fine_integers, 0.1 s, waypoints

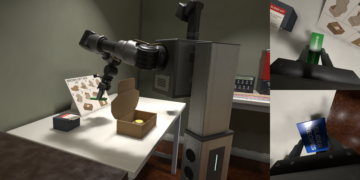R 464 -226 162, 0 0 -100, -43 -90 0, 79. L 553 340 159, 26 31 -92, 77 -64 0, 38. Base. Camera -705 722 476, 87 -46 -19, -46 -89 4
46435,-22627,16222,-30635,6856,78,7925,55335,33954,15947,-26409,-12289,-5503,3844,0,0,0

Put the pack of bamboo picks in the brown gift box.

46226,-22653,16383,-30608,6814,25,6927,55162,33971,15975,-26441,-12337,-5579,0,-1716,-40,539
